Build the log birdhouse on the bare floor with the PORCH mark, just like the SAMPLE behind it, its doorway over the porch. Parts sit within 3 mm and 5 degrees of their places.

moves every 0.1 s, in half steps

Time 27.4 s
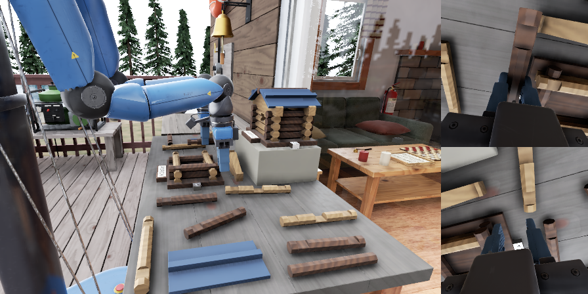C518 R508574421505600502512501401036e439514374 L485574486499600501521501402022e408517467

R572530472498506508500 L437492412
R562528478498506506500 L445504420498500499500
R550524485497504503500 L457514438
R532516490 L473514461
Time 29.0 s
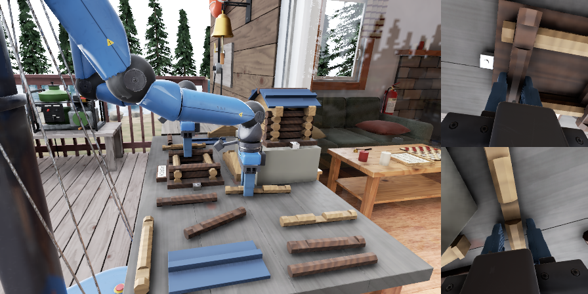C518 R524590416500600500508500400036e456507380 L472580467500600499520499402024e392518465

hold
hold
R500500500
hold
R500486500 L500486500
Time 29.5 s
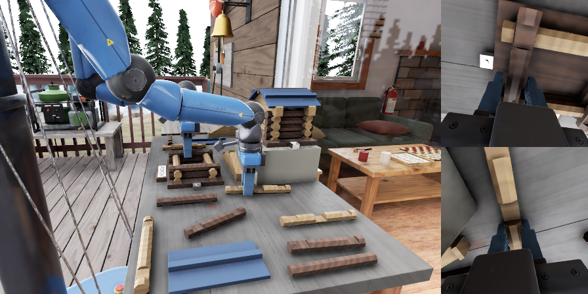C518 R524590416500600500508500400022e456507380 L472580467500600499520499402036e392518465

R501464498 L500464500
R492452485500486500500 L496458507
R477452463500464500500 L492464521500498500500
R461454446500448500500 L488476536
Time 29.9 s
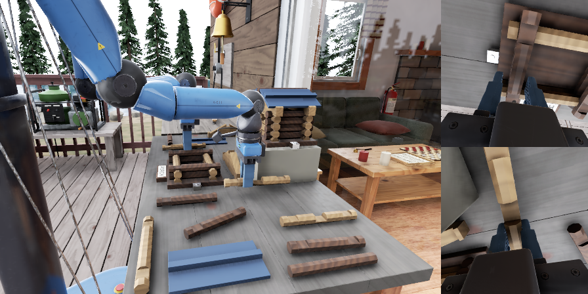C518 R522581412501600500521500402022e451510376 L472573469500600499520499402036e392518464

R449458436499442502500 L485484548
R436464445498440501500 L483492555502498501500
R427470465498440501500 L483500562
R418474498498440499500 L483508568500498500500
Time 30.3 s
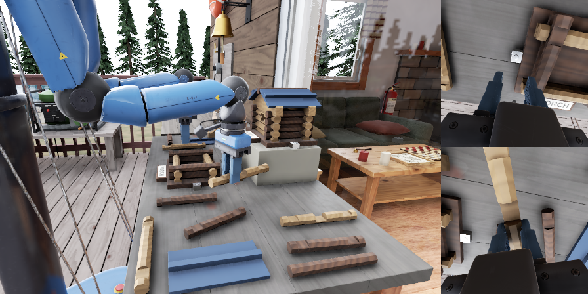C518 R511574401501600500556500417022e436516367 L468570479500600500521500402036e390518463

R411480535500440500500 L480512571500496500500
R412486563499438502500 L480516573
R417490574499438502500 L480520573502498501500
R421496582499440502500 L482520572502498501500
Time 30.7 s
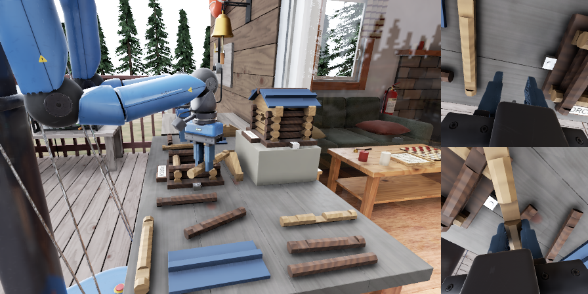C518 R490569412501600499590499456022e426517365 L463574497500600499523499403036e392518463

R424500585501440502500 L481522567502498501500
R429504584501440502500 L483522562502498501500
R431508585501440502500 L486520556502498501500
R440512575502448501500 L487518548
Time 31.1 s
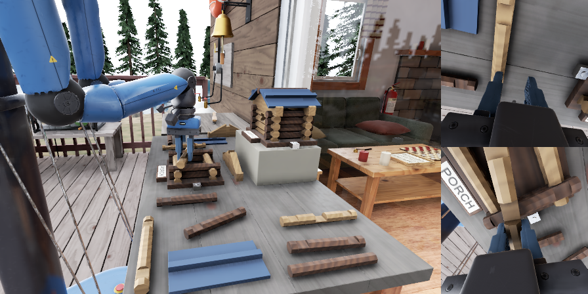C518 R474570431500600499600500500022e425517368 L460579511500600499525499403036e395518464

R454514560502460501500 L489514539
R471510538502474501500 L494508523
R487504515500488500500
L500500500
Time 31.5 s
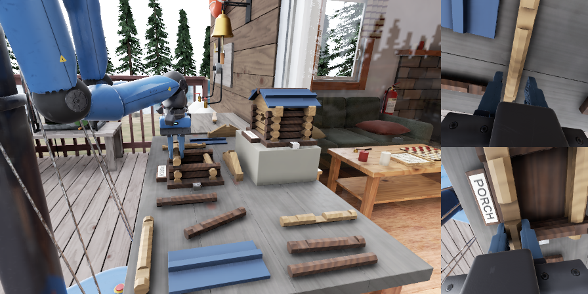C518 R467572439501600500598500521022e426517371 L458581517500600500525500403036e397518466

hold
hold
R499504502 L500508500500498500500
R499512502502500501500 L500520500
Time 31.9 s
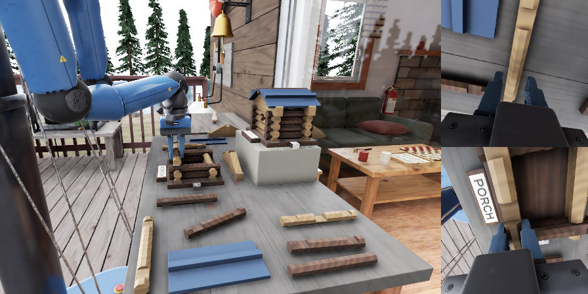C518 R467572439500600500598500521022e426517371 L458582517500600500526500403036e397518466

R500516500 L501528498
R501516498 L501532498
R500516500 L498528499
R498514499500500500514 L498520499500500500464
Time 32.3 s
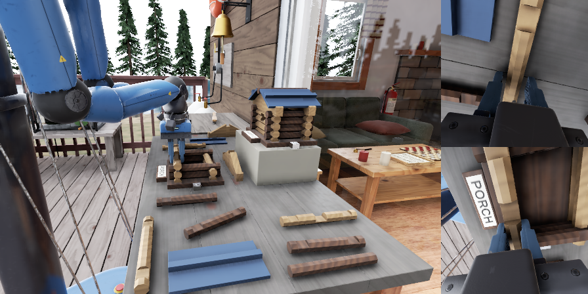C518 R467576439500600500598500521022e426517371 L458588516500600500526500403036e397518466

R500508500 L500512500
R500502500
hold
hold
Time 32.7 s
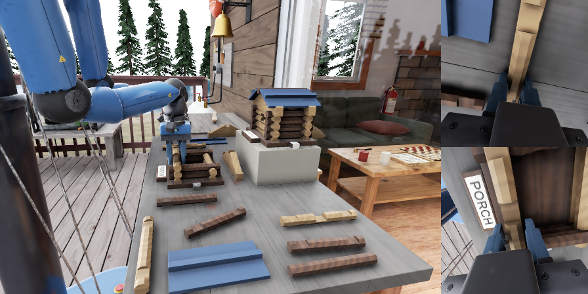C518 R467577439500600500598500521036e426517371 L458590516500600500526500403022e398518466

hold
hold
R500486500 L500486500
R500466500 L500464500
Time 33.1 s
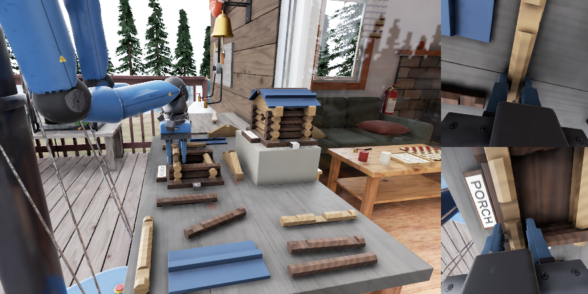C518 R467575439500600500598500521036e426517371 L458588516500600500526500403022e397518466

R505458489500506500500 L505450489500492500500
R514464471500514500500 L513446475499480502500
R524474453500524500500 L522448458499468504500
R532484438499532502500 L532450445499458504500
